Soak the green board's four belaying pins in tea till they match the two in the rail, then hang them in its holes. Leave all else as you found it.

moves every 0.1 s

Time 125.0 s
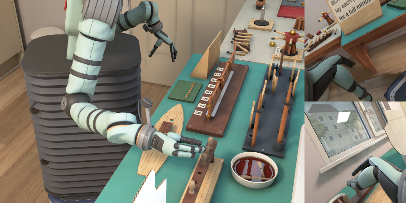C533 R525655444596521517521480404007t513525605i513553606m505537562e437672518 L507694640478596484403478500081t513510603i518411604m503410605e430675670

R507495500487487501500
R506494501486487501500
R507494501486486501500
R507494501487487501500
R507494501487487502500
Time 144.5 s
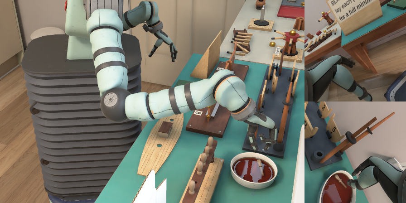C533 R568670461504599485600496497006t513526605i513552605m506537562e473646478 L507694640478596484403478500081t513510603i518411604m503410605e430675670

R502500504497497502500
R500500502
R499499501499499500500
hold
R499498501500500500500
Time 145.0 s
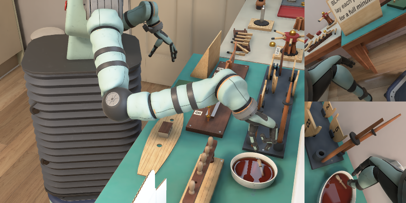C533 R568670461503598482600497500006t513526605i513552605m506537562e474646478 L507694640478596484403478500081t513510603i518411604m503410605e430675670

hold
hold
hold
hold
hold
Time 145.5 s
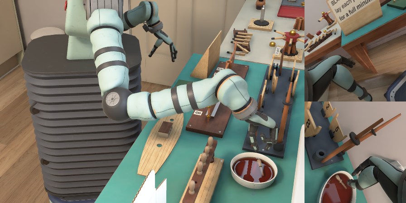C533 R568670461502598483600497499006t513526605i513552605m506537562e474646478 L507694640478596484403478500081t513510603i518411604m503410605e430675670

hold
hold
hold
hold
hold
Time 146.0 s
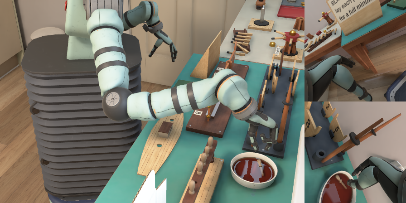C533 R568670461502598483600497499006t513526605i513552605m506537562e474646478 L507694640478596484403478500081t513510603i518411604m503410605e430675670

hold
hold
hold
hold
R499510505500501500500
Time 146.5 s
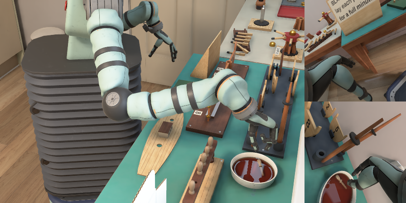C533 R568671462503598482600497499006t513526605i513552605m506537562e474646478 L507694640478596484403478500081t513510603i518411604m503410605e430675670

R498521508500502500500
R498523506
R499522503500501500500
R499516502
R499510502
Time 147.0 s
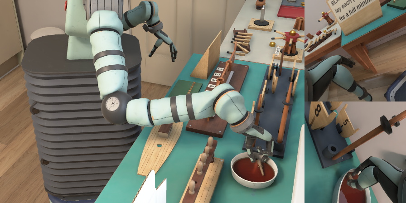C533 R568683464502598483600498497006t513526605i513552605m506537562e473651482 L507694640478596484403478500081t513510603i518411604m503410605e430675670

R499505501
R499501500
hold
R499499501
Rt500503500i500497500
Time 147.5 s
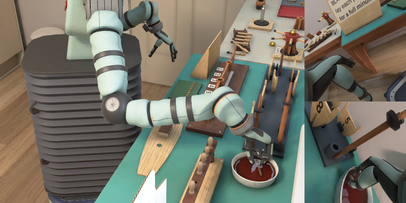C533 R568685464502598483600498497006t512526605i513552605m506537562e472652482 L507694640478596484403478500081t513510603i518411604m503410605e430675670

R499498501t500505500i501495500
Rt500506500
Rt500506500i501494500
Rt501505499i501495499
Rt501506498i501493498m500500498
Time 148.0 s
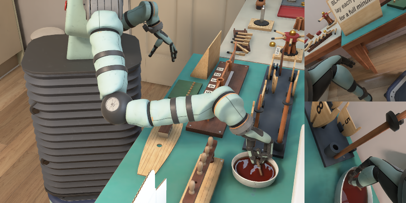C533 R568684464502598483600498497001t512530605i514549606m506537562e472652482 L507694640478596484403478500081t513510603i518411604m503410605e430675670

Rt501507498i501493498m500500497
hold
hold
R499489501e502500500
R499479500
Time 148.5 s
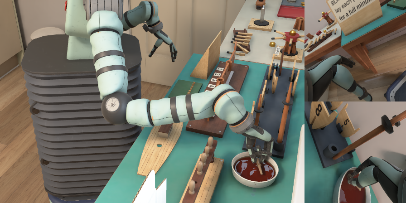C533 R568682464502599483600498497000t512530605i514549606m506537559e473652482 L507694640478596484403478500081t513510603i518411604m503410605e430675670

R497471497502503497500
R494467494504506494500
R491471491506508491500
R490478488508510489500
R490481487509511488500
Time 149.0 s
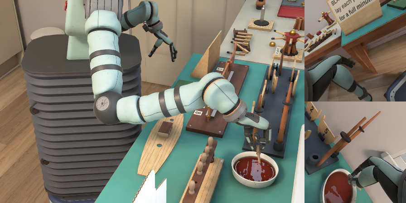C533 R564668459515599492597484482000t512530605i514549606m506537559e468650480 L506694640478596484403478500081t513510603i518411604m503410605e430675670

R490481488509512488500
R489481488508512488500
R489481488508511488500
R489482488508511489500e492510509
R490482488508511488500
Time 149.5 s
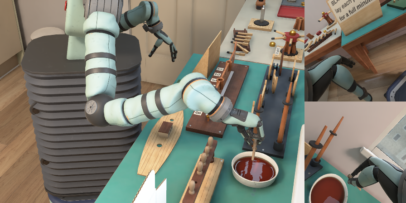C533 R560658452537593503584468457000t512530605i514549606m506537559e461654483 L507694640478596484403478500081t513510603i518411604m503410605e430675670

R490482488509511488500
R489482488508511488500
R488484489508512489500
R488485489508512489500
R487487489508511488500
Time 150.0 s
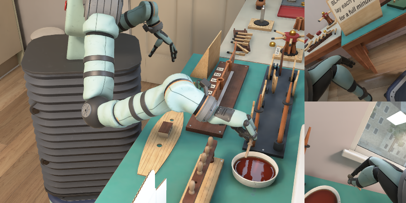C533 R554649445558581506564460435000t512530605i514549606m506537559e458659488 L507694640478596484403478500081t513510603i518411604m503410605e430675670

R486489490508511488500
R485492491508511488500
R484494492509511488500
R483496492509511488500
R482499492508511488500
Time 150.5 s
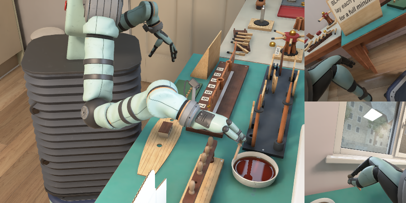C533 R546646440576564504538460417000t512530605i514549606m506537559e456666497 L507694640478596484403478500081t513510603i518411604m503410605e430675670

R481501492508512488500
R480502493508512489500e504515526
R479503494508511489500
R480504494509511488500
R480504493509511488500
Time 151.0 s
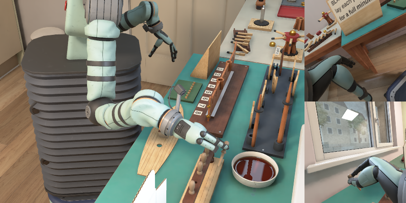C533 R536648436589546495511469405000t512530605i514549606m506537559e457673510 L507694640478596484403478500081t513510603i518411604m503410605e430675670

R480504493508512488500
R480504494508512488500
R480504494508511489500
R480504494508511489500
R481504494508511489500
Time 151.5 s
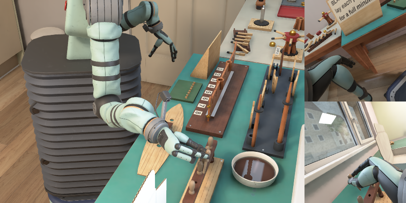C533 R525651431594527481484485402000t512530605i514549606m506537559e461677522 L507694640478596484403478500081t513510603i518411604m503410605e430675670

R484503495507510490500
R487502496506508492500
R491501497504505494500
R494500498502503497500
R496499499501502499500
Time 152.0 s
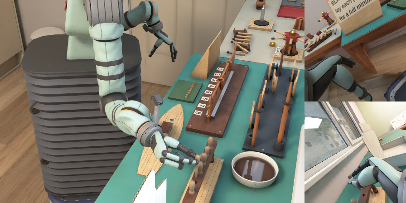C533 R520652429594518472473496404000t512530605i514549606m506537559e465678527 L507694640478596484403478500081t513510603i518411604m503410605e430675670

hold
hold
R499498501500500499500
hold
R499498500500500500500
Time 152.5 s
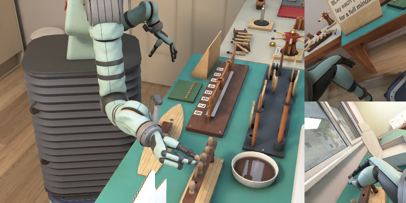C533 R519652429594517472472496404000t512530605i514549606m506537559e465678528 L507694640478596484403478500081t513510603i518411604m503410605e430675670

hold
hold
hold
R499503501503500499500
R499507500505500499500
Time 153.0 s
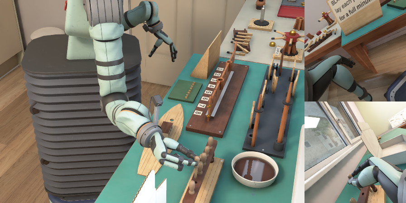C533 R519654429594518472472499404000t512530605i514549606m506537559e466678528 L507694640478596484403478500081t513510603i518411604m503410605e430675670

R499507500504500499500
R499506500503500499500
R499505500
R499504500
R499502501
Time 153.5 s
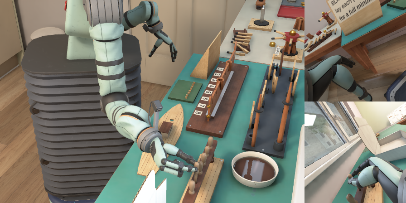C533 R519657429595518473472503404000t512530605i514549606m506537559e465678528 L507694640478596484403478500081t513510603i518411604m503410605e430675670

R499500501
hold
hold
hold
R499507500
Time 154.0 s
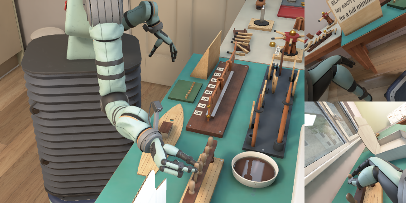C533 R519658429595518473472503404000t512530605i514549606m506537559e465678528 L507694640478596484403478500081t513510603i518411604m503410605e430675670

R499515500
R499514501
R499510501
R499505500
R499502500
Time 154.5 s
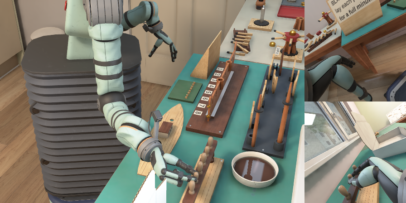C533 R519665429595518473472503404000t512530605i514549606m506537559e463678530 L507694640478596484403478500081t513510603i518411604m503410605e430675670

hold
Rt500505499i500495499m500500499
R499498501t500502500i500498500
Rt500499500i500501500m500500501
Rt500499500m500500501
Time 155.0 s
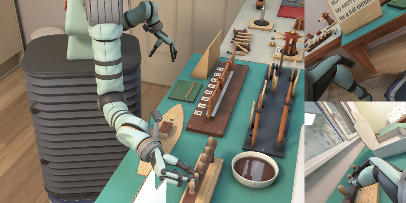C533 R519665429595518473472503404002t512529606i513550607m506537559e463678530 L507694640478596484403478500081t513510603i518411604m503410605e430675670

Rt500498499i500502499
Rt500497500i500503500
Rt501494499i500506499
Rt501497500i500504500m500500501
Ri499501499m500500502
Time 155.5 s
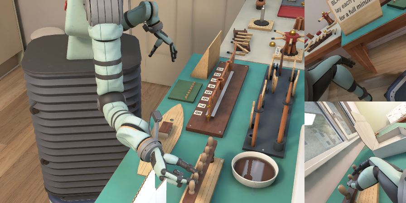C533 R519665429595518473472503404009t513524605i513555606m506537560e463678530 L507694640478596484403478500081t513510603i518411604m503410605e430675670

Rt500501500
hold
Rm500500501
hold
hold
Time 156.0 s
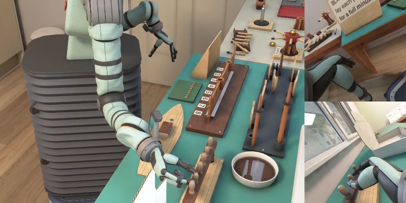C533 R519665429595518473472503404007t513525605i513554605m506537562e463678530 L507694640478596484403478500081t513510603i518411604m503410605e430675670

R495490502
R491481503t500498500i500502500e503500500
R486473504t500493500i500507500
R482465505
R480460506
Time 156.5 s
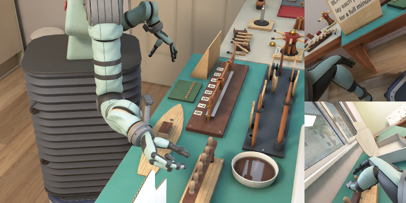C533 R513652431595518473472503404016t513520605i513559605m506537562e462678529 L507694640478596484403478500081t513510603i518411604m503410605e430675670

R482460506
R486469504
R491479503
R495489501
hold
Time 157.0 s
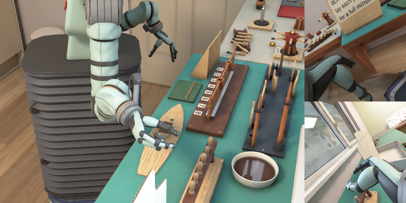C533 R508640432595518473472503404017t513518605i513561605m506537562e458677524 L507694640478596484403478500081t513510603i518411604m503410605e430675670

hold
R499498501
hold
hold
hold
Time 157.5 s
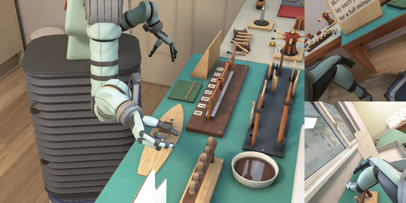C533 R507640432595518473472503404017t513518605i513561605m506537562e458677524 L507694640478596484403478500081t513510603i518411604m503410605e430675670

hold
hold
hold
hold
hold
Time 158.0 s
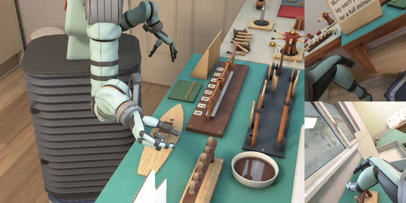C533 R508640432595518473472503404017t513518605i513561605m506537562e458677524 L507694640478596484403478500081t513510603i518411604m503410605e430675670

hold
hold
hold
hold
hold
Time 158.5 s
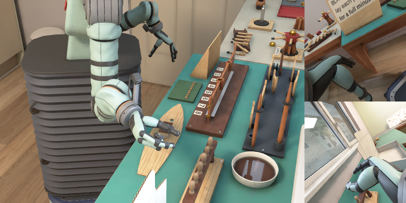C533 R508640432595518473472503404017t513518605i513561605m506537562e458677524 L507694640478596484403478500081t513510603i518411604m503410605e430675670

done
